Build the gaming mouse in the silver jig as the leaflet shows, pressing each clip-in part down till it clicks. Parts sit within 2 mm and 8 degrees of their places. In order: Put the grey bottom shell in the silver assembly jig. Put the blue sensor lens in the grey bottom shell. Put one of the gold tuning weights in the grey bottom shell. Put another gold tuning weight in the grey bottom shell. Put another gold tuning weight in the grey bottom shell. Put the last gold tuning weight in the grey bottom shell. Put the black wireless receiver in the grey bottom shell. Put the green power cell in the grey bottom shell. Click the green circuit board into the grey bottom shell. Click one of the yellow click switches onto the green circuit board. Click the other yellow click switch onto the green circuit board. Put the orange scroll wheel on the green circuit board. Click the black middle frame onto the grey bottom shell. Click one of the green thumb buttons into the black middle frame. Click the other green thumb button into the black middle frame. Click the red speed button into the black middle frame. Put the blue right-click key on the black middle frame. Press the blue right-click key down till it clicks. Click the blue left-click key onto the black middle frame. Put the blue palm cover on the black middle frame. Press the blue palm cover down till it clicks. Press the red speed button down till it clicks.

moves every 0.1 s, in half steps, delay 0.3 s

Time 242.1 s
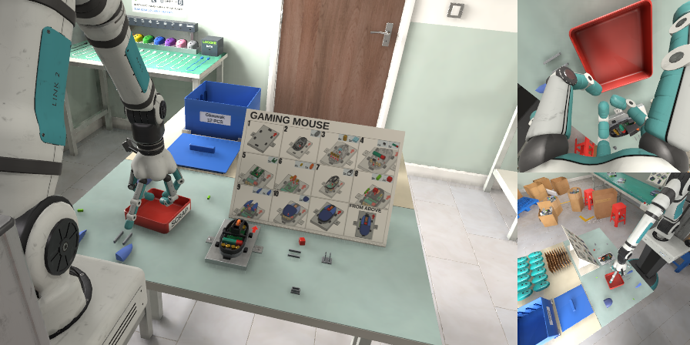C530 R440645459503600508600497496021t500481633i612464629m511515633r489515633l388463630e434506387

R384500525494488503500
R384502525496488502500
R386508522496488502500
R405528519496490502500
R429548514496492502500
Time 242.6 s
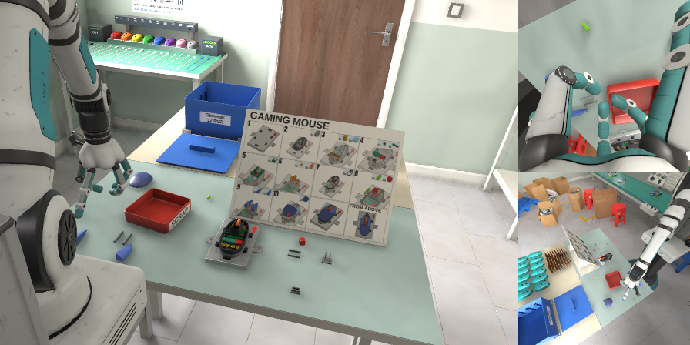C530 R406645466502600503600498509022t500481633i613464629m511515633r489515633l387463629e421510393

R463552507
R490544501500498502500
R502524498
hold
hold
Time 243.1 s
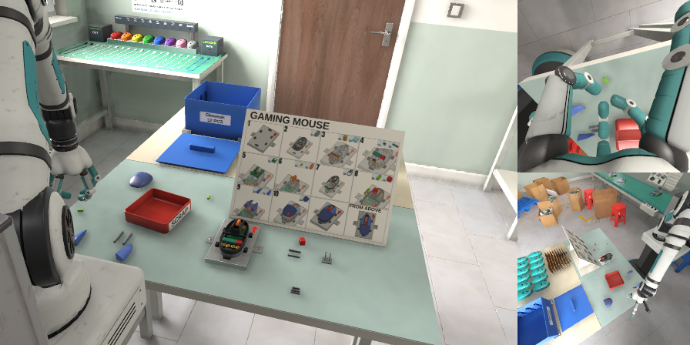C530 R390656469501600499599499516022t500481633i613464629m511515633r489515633l387463629e412520402

R502498498
hold
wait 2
R504518502
R507536505500502500500
R504536504
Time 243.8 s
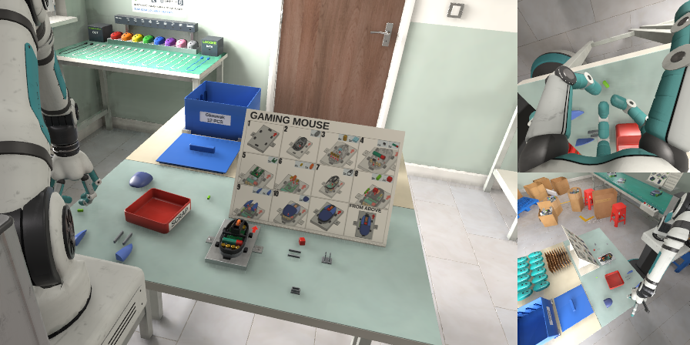C530 R390658469501600500599500516022t500481633i613464629m511515633r489515633l387463629e412520403

R502524500
R502512496
hold
hold
hold
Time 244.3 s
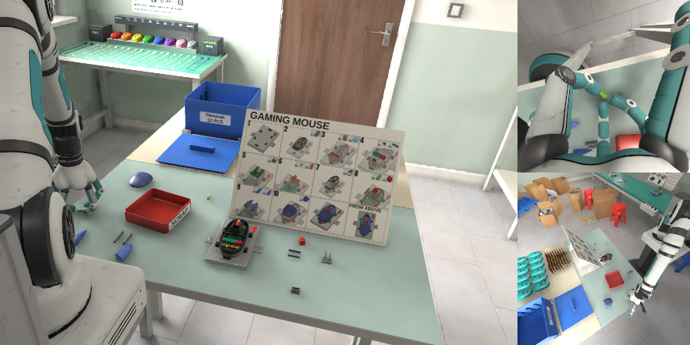C530 R390666470501600499599499515022t500481633i613464629m511515633r489515633l387463629e411525407

Rt500504500m498497500r502497500
Rt500505500m497496500r503496500
Rt500505500m497496500r503496500
Rt500505500m497496500r503496500
Rt500505500m497496500r503496500
Rt500501500m497495500r502498500
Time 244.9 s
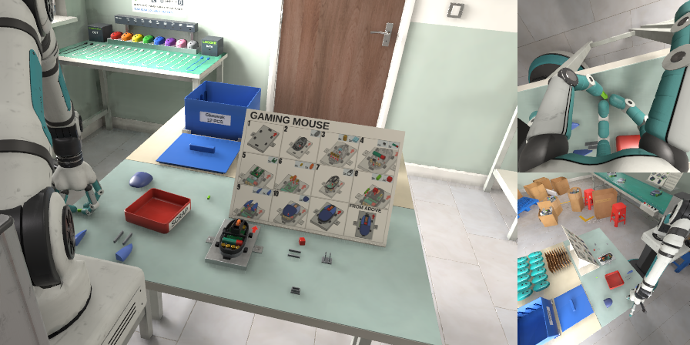C530 R390666470501600500599499515014t500485633i613464629m509512633r491512633l387463629e411525407

Rt500504496i499500501m497496496r503496496l502501502
Rt500503496i498500502m498498496r502497496l504501504
Ri497501503l505502505
Rt500503498i496501504r502498498
Ri495502504l502501501
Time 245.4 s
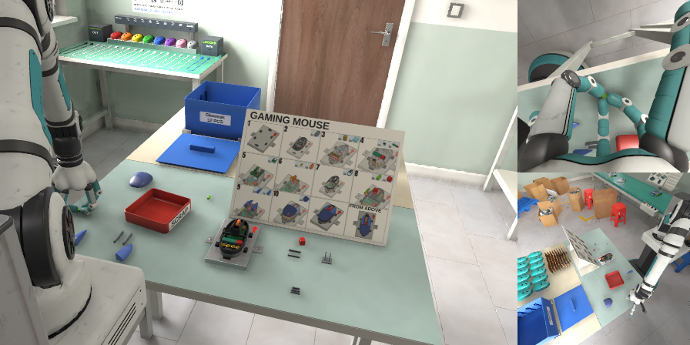C530 R390665470501600500599499515009t500487632i612464629m508510633r492510633l389464631e411525407

Ri495502504
Ri495501504
R502494500
R502488500
R502484498
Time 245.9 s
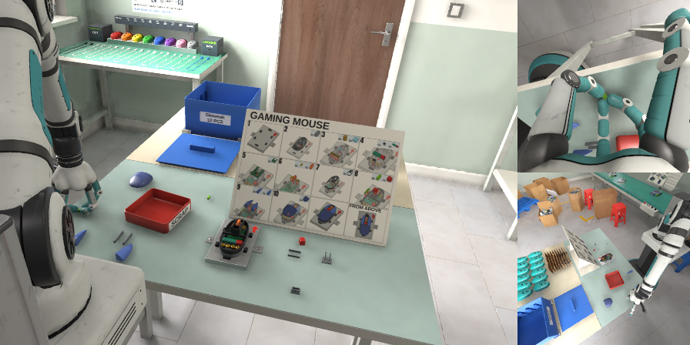C530 R390666470501600499599499515010t500487632i606466635m508510632r492510633l395466636e411525407

R500484496
R502472498500504500500
R504446498500510500500i501500499
R525428492502522500500m498498499
R560426478500538500500
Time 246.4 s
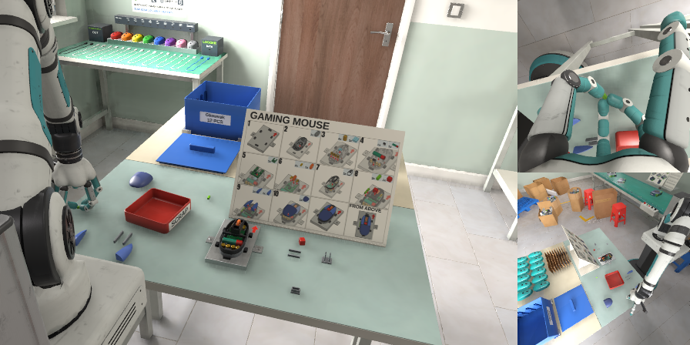C530 R390661470501600500599499514010t500487632i604466636m508510632r492510633l396466637e412523405

R590444470500550500500
R605472466500556500500t500504498m497498498
R613490466500562500500t500504497i499501501m497497497r503497497
R615496463498566500500t500505497i498501501r503496497l496499497
R615498463500568500500t500505496i497501502m496496496r504495496l497499497
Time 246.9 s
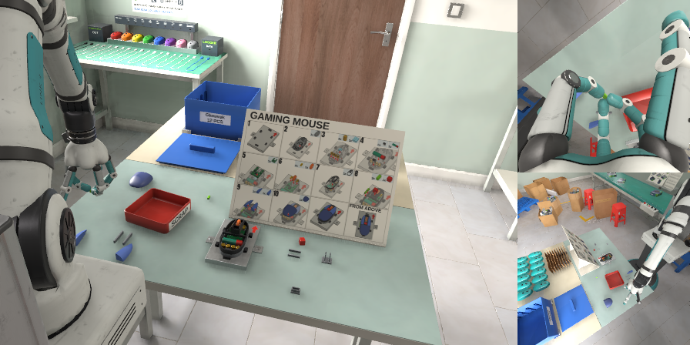C530 R408646465500600500597500476009t500488632i605466636m508510633r492510633l396466637e422511394

R615498463500568498500
R615498461500570498500t500506495i498501502m495495495l499500499
R615498463500570498500t500507495i498501502r505494495l504501503
R615500465498568498500i497501502l506502504
R618500467500566498500t500508494i497501502m494494494r505493494
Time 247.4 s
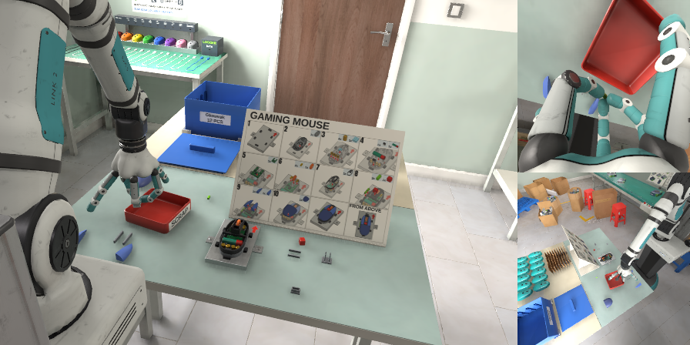C530 R440646455499600500561500421009t500488632i602467637m508510633r492511633l394466635e436506388

R618498473500562498500i497501502l504501503
R619498481500558498500t500509493i497501502m494493493r506493493l504501503
R611506488500552498500
R598520495500542498500i497501502m493492493r506492493
R568532498500528498500t500510492i497501501m493492492r507491492
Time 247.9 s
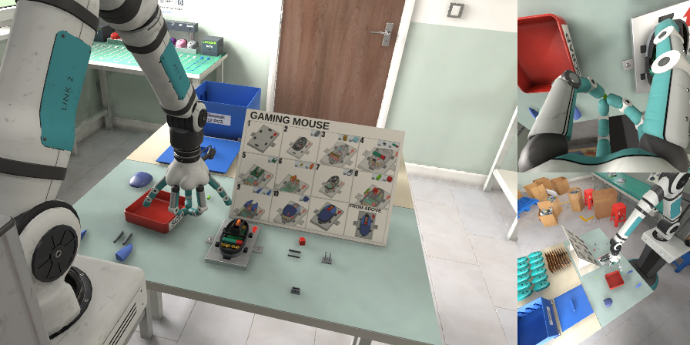C530 R473646448499600500503500400009t500488632i598468640m508510633r492511633l400468640e449507385

R534540499500516498500
R510534499500508498500t500511491i497501501l502501501
Rt500512490i498501501m492491491r508490491
Ri497501502l503501501
R500498498i497501502m491490490r508490490l503501502
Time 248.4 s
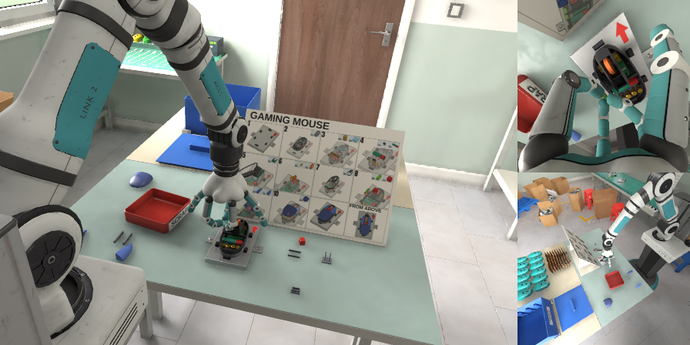C530 R488654447500600500478499402009t500488633i594470642m508510633r492511633l403469642e458513391

Ri497501502l504501502
Rl504501502
hold
hold
R500504498500498500500
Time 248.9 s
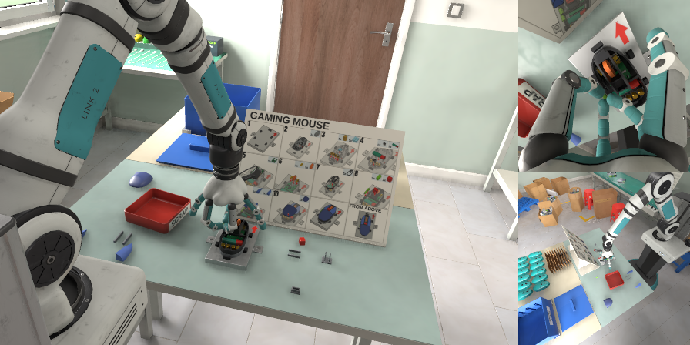C530 R488654447500600500478500402009t500488633i590471645m508510633r492511633l409470644e458513391

R500510498
R500510498500498500500
R500504498
R502502498
R502502498
hold
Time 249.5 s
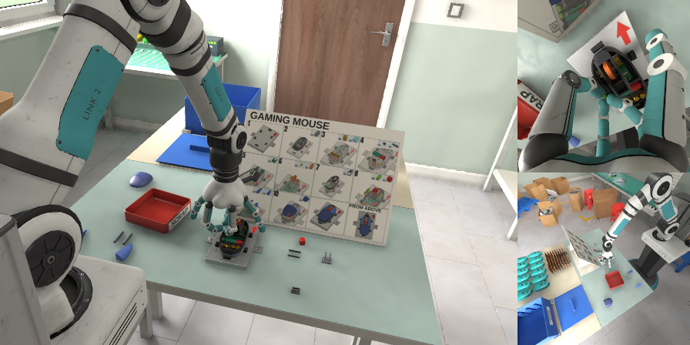C530 R488656447500600499480499402009t500488633i590471645m508510633r492511633l410471645e458514392

R500500498
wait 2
Rt500510492i499500500m493493493r506492493l501500500
Rt500503498i499500500m497497498r502497498
Rt500499500i501500500m500501500r500501500l499500500
Ri501500500l499500500
Rt500499500m501501500r499501500
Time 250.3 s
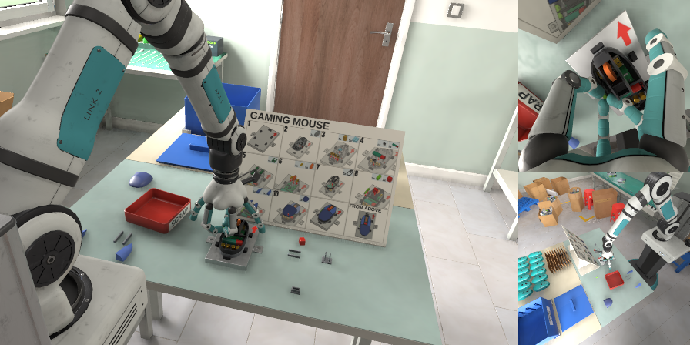C530 R488657447500600500480500402009t500488633i589471645m508510633r492510633l411471645e459514392

Rt500498500m501502500r499502500
Rt500497500m503503500r498503500
Rt500497500m503503500r498502500
Rm502502500r499501500
hold
hold
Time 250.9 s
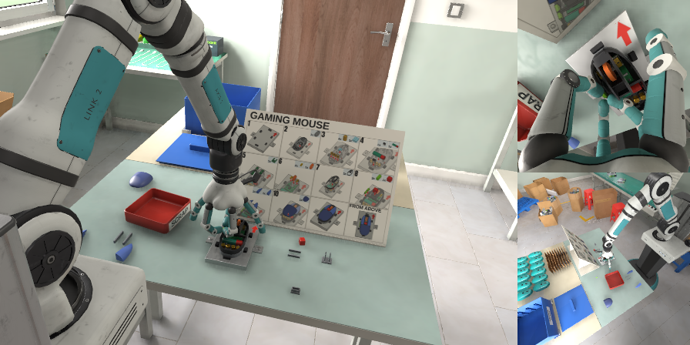C530 R488657447500600499480500402014t500485633i590471645m509512633r491513633l409471645e459514392

R500492498
R500486498
R500488498i510497494l490497494
Ri513495492m499500500l487496492
Ri515495491l484495489
Ri514495490l488496491
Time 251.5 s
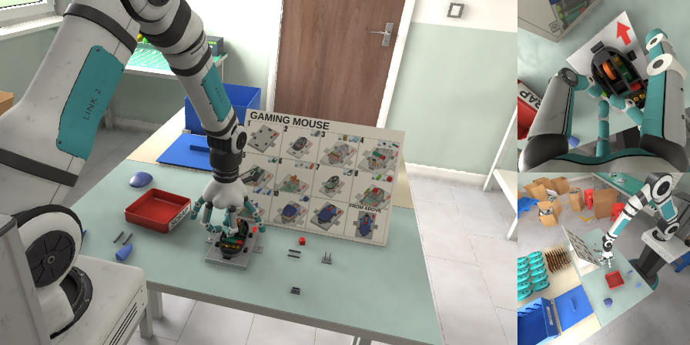C530 R488655447500600500480500402017t500484633i590471645m510513633r490513633l409471645e458513391

Rt500502500i511496491m499499500r501499500l489496491
Rt500505500m497496500r503496500
hold
Rt500504500m497496500r503496500
Rt500503498m498497498r502497498l501500501
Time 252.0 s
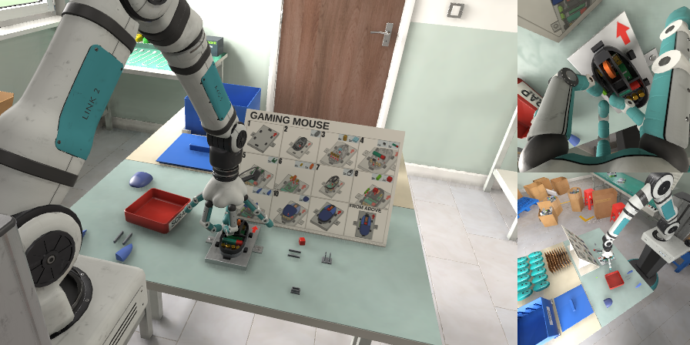C530 R488655447500600500480500402016t500485633i610464631m509513633r490513633l390464631e458513391

Rt500501500m499499500r501499500l499500500
Rt500503498m498498498r502498498l501500501
Rt500506496i497501503m496495496r505495496l503501503
R500500496t500501500i500500499m499499499r501499499l501500500
R500504496t500498502m499500501r501501501l499500499
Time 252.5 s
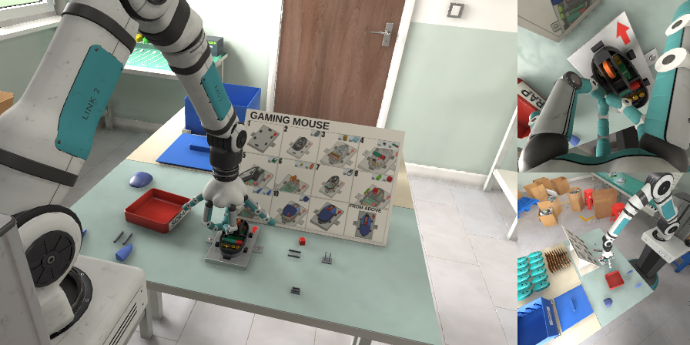C530 R488655447500600500480500402005t500490632i612463629m507509632r493509633l387463629e458513391

R500510498r501502501l497499497
R500510500i504499496l497499498
R500506498i504499496l496499496
R500504498l498500498
hold
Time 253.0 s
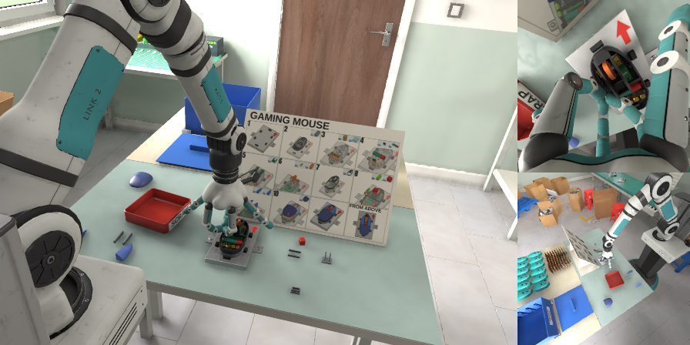C530 R488657447500600499480499402004t500491632i609464633m507508633r493508633l389464631e459514392

Rm499501500
hold
Rt500499501m498501500
hold
R500500498t500496501m499503501r500502500
R500486498t500492501m502506501r498505500
R500472498t500488501m504508501r496507500
R500462498t500492500m504506500
R500466496t500497500m503503500
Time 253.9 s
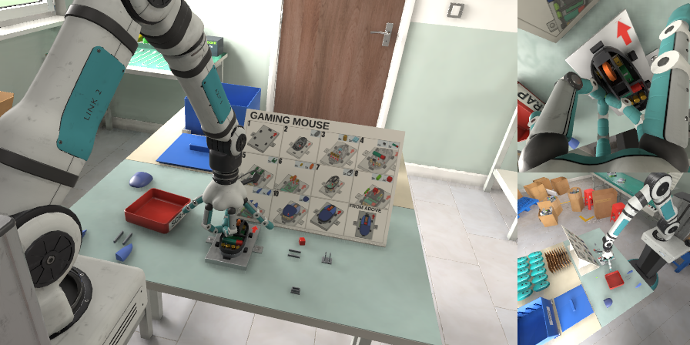C530 R488657447500600499480499402006t500489632i609464632m506509632r493509633l387464629e458514392

R500480498
Rt500501500
R502498498
hold
hold
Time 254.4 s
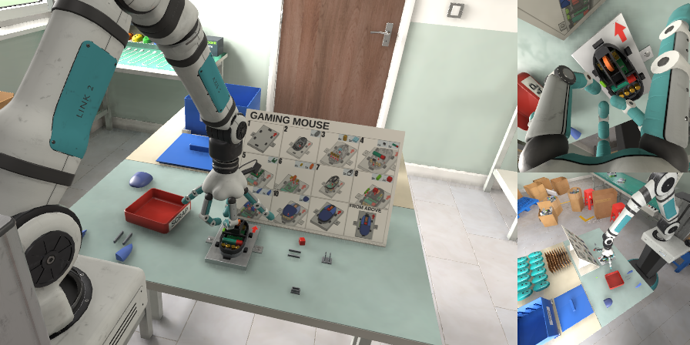C530 R488650447500600500480500402022t500480633i609464632m511515633r489515633l387464629e456511388

R500498498
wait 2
R496480500500484500500t500501499i503499497m499499499r501499499
R492464503500464500500t500504497i502499498m498497498r502497498l503500502
R486466505500444500500t500502499i503499497m499499499r501499499l500499500
R481476508500426502500t500504498i502500498m498497498r502497498l503501502
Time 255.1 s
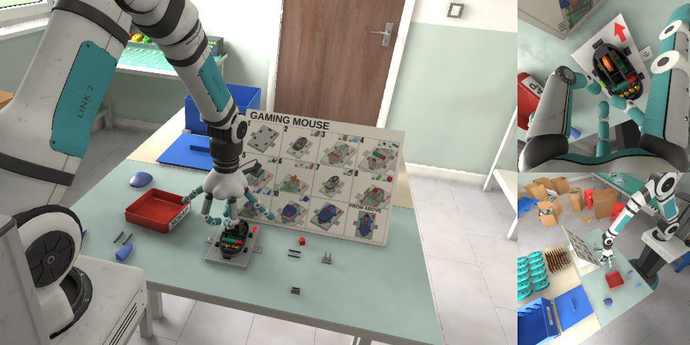C530 R488649447500600499481499402022t500481633i609464632m511515633r489515633l387464629e456510387

R479484512500420502500t500499501i504499496m501500501r499501501l499500499
R479490510500420500500l499500499
R479492510500420500500t500498502i504499496
R479492510500418500500
R481494510500418500500i504499496
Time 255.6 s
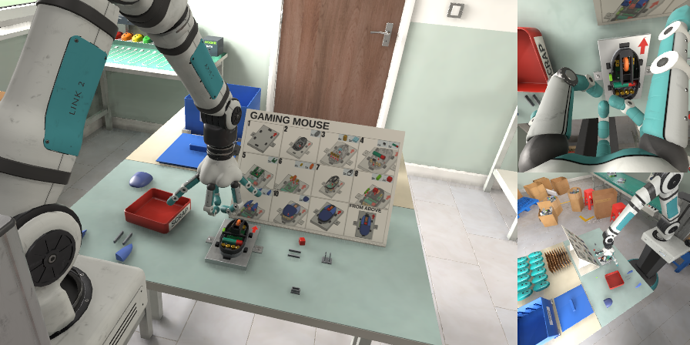C530 R484643450500600499543499410016t500484631i609465633m510513632r490513631l389464631e452507385

R481496510500420502500i504498496
R483498510500420502500
R483498508502420500500
R481496508502420500500i504499496
R481496508500418500500
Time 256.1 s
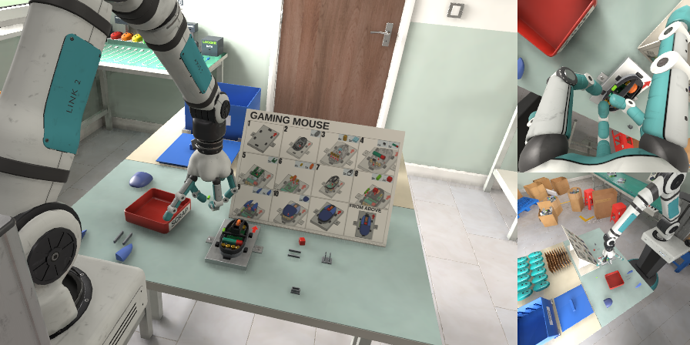C530 R478641453500600499594500467019t500482633i609465632m510514632r489514632l387463629e450507386

R483498508500418500500
R485500507500420500500
R483498508500420500500
R483498510500420502500
R483498510500420502500
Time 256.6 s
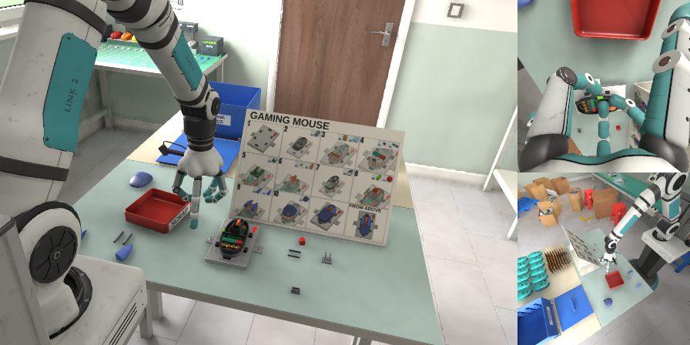C530 R473641456501600500590499543019t500482633i611464631m510514632r489514632l387463629e447507387

R483500508500418500500
R483500508500418500500
R483498510500420500500
R483498512500420500500
R485498513500418500500
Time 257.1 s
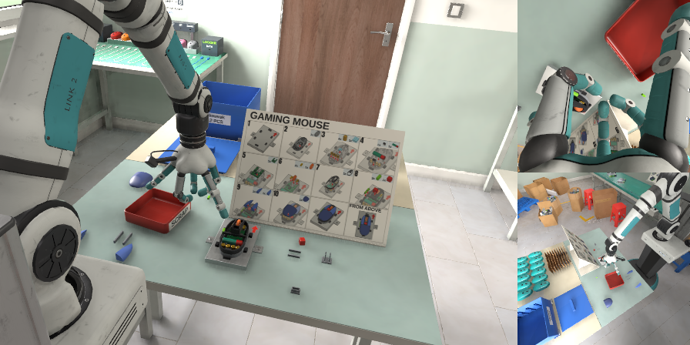C530 R467641458500600500533500594019t500482633i611464631m510514632r489514632l387463629e446508388

R485498515500418500500
R485498515500420500500
R488498517500420500500
R490498521500420500500
R492500525500420500500
